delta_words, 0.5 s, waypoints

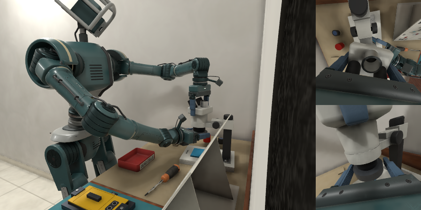R 190 292 846, 82 10 56, 56 -1 -83, 84. L 187 189 845, 0 100 0, -70 0 -71, 96. Base. Camera 418, 0 18 98, 100 2 0

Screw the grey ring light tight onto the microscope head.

R up 1 cw 7 L up 1 ccw 63 close 10 B500500500
